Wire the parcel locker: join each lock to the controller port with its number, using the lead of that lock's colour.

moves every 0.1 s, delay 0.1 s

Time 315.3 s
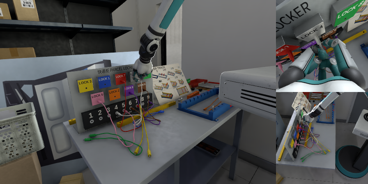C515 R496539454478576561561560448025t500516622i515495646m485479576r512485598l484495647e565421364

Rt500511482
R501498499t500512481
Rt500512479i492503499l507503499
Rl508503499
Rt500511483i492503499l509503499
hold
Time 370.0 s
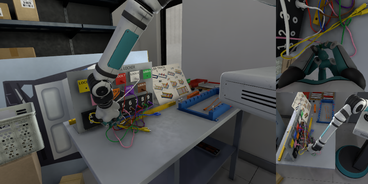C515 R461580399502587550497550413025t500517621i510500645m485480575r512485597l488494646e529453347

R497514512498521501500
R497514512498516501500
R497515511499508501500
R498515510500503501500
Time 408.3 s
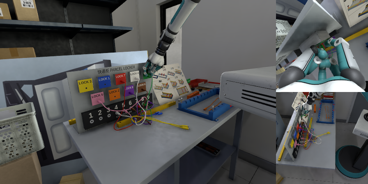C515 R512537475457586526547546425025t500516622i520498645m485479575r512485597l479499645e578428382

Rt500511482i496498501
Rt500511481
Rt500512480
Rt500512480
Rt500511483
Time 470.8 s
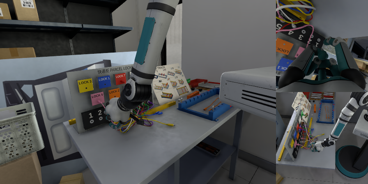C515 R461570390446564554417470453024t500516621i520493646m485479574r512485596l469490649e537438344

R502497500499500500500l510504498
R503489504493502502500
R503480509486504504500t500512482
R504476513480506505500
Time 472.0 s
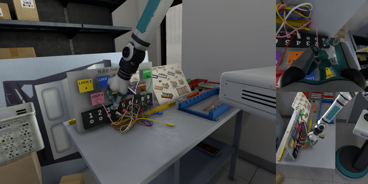C515 R463556401454586522411454494025t500517622i520493646m485479575r512485597l481494647e552426354

R503496506495503498500
R503496505495503497500t500511481
R503496505495503497500t500512479
R504496510492506494500
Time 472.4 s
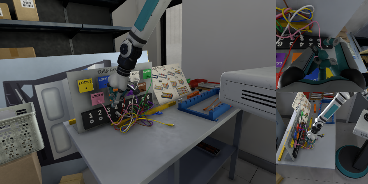C515 R464554404460590517409459503025t500517621i520493646m485479575r512485597l481494647e553426356

R505496519488511488500t500511483
R506501525488515482500
R506509526491517478500
R505519524496515480500t500511482
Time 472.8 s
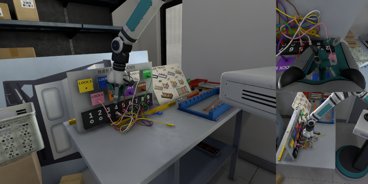C515 R466555413482598509405480524025t500517622i520493646m485479575r512485597l481494647e549432361

R504528521499511484500t500511481
R504530515500507490500t500512479
R503526509
R502516504t500511483
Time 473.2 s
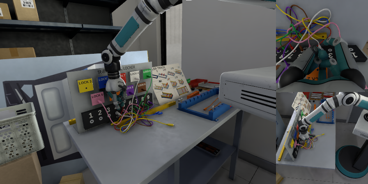C515 R468568422504600508408501538025t500517621i520493646m485479575r512485597l481494647e539453369

R501506501
hold
Rt500511482
Rt500511481
R501504500t500512479
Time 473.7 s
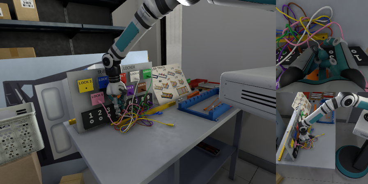C515 R468570422504600508408500538025t500516623i520493646m485479575r512485597l481494647e538454369

R502513500
R503521501t500511483
R502525502
R502524501
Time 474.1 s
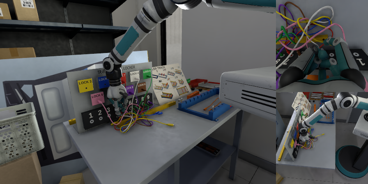C515 R468577423504600508408501538025t500517622i520493646m485479575r512485597l481494647e537460371

R502519501t500511482
R501512500t500511481
Rt500512479
hold
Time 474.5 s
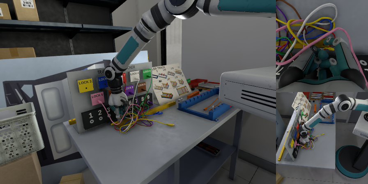C515 R468585423504600508408501538025t500516622i520493646m485479575r512485597l481494647e536464372

Rt500511483
hold
Ri492503500l508502500
Rt500511482i489504498l512504497
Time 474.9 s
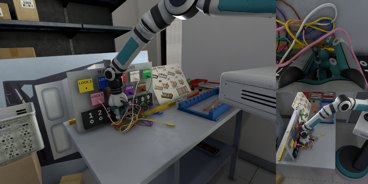C515 R468585423504600508408500538025t500517622i519493646m485479575r512485597l481494647e536464372

Rt500511481i488504496l513504495
Rt500512479i486505493l514505492
Ri487504493l512504494
Rt500511483
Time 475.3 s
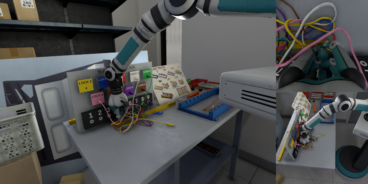C515 R468585423504600508408500538025t500517621i506498643m485479575r512485597l494499642e536464372

Rl508502496
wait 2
Rt500511481
Rt500512479
hold
Rt500511483
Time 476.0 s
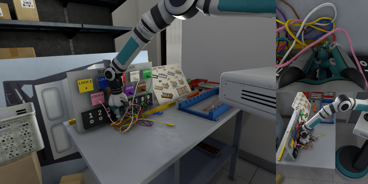C515 R468585423504600508408500538025t500517621i506500643m485479575r512485597l495500643e536464372

R501496499
R501489499
R501483498
R501479497t500511481
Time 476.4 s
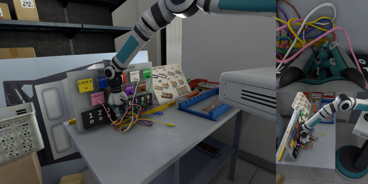C515 R468582423504600508408500538025t500516622i506500643m485479575r512485597l495500643e536462372

R501477496t500512479
R500476495500501501500
R500477494t500511483
R501478494
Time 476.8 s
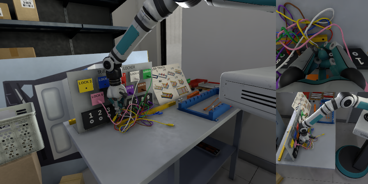C515 R468573421503600508408499539025t500517621i506500643m485479575r512485597l495500643e538455370

R501480494
R501487496t500511482
Rt500511481
R501499499t500512479
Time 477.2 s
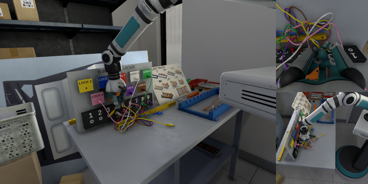C515 R468566420503600508408499539025t500516623i506500643m485479575r512485597l495500643e539450368

R501499499
R501493497t500511483
R500485493
R499480489
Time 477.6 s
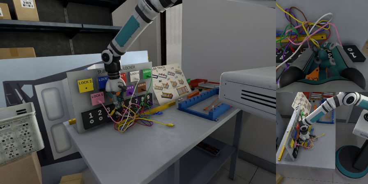C515 R467565419503600508408499539025t500517622i506500643m485479575r512485597l495500643e540449367

R500479487t500511482
R501481488t500511481
R501483489500499499500t500512479
R501488492
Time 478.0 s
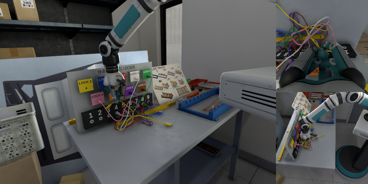C515 R467557414503600508408500539025t500516621i506500643m485479575r512485597l495500643e541443364

Rt500511483
R502498498
hold
Rt500511482
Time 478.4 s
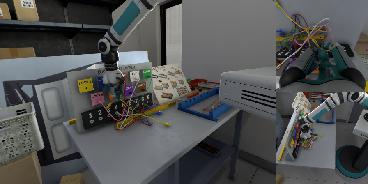C515 R467555413504600508408500538025t500517622i506500643m485479575r512485597l495500643e542441362

R501499499t500511481
R502499497500499500500t500512479
R504501490499492500500
R507503483499485499500t500511483
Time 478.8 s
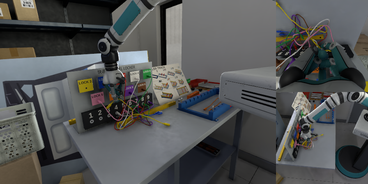C515 R468555411503600508406501533025t500517621i506500643m485479575r512485597l495500643e542440362

R509505480499481498500
R510507479499478498500
R510508481499476498500t500511482
R509508482498475498500t500511481
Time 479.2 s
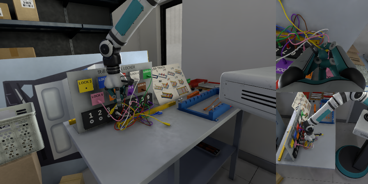C515 R472558403504600508400503506025t500516622i506500643m485479575r512485597l495500643e543437359

R508509483498476498500t500512479
R508510485499476499500
R507510486499476499500t500511483
R507510487499476499500
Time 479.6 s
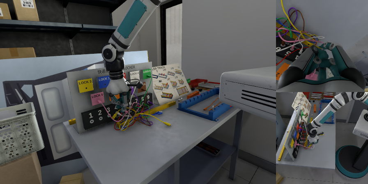C515 R475563396504600507407506464025t500517621i506500643m485479575r512485597l495500643e543435356

R507512487499476499500
R507513488499476499500t500511482
R507514489500476499500t500511481
R507514490500476499500t500512479
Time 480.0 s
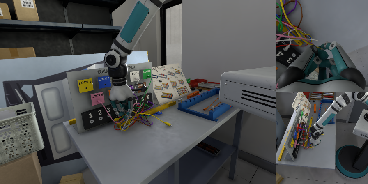C515 R477569392503600507424507436025t500516623i506500643m485479575r512485597l495500643e543436355

R506515490499476499500
R505518491499476499500t500511483
R504521492499476499500
R504524494499477499500
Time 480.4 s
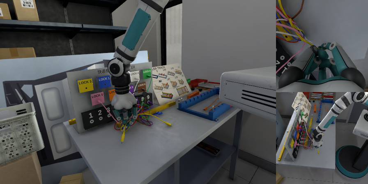C515 R480577388502600507453507412025t500517622i506500643m485479575r512485597l495500643e541438355

R503525496500481499500t500511482
R503526498500487500500t500511481
R502524500500494500500t500512480
R502519502t500512480
